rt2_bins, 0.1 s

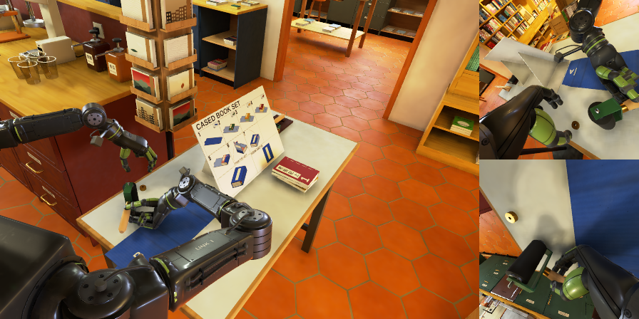R 427 21 50, -38 92 -1, 1 0 -100, 14, tips 15 30 124, 24 59 125, 5 60 125, -10 43 56, -22 41 51. L 566 63 107, -1 -1 -100, -46 89 0, 54, tips 15 -12 125, 24 -82 126, 6 -81 125, -10 -40 66, -22 -39 60. Base. Camera -120 -442 778, 77 18 -61, 28 -96 7

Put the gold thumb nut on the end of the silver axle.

0 128 128 128 128 128 128 255 128 128 128 128 128 128 128 128 128 128 128 128 128 128 128 130 128 119 128 128 130 110 128 128 128 128 128 128 128 128 128 128 128 128 128 128 128 128 128 128
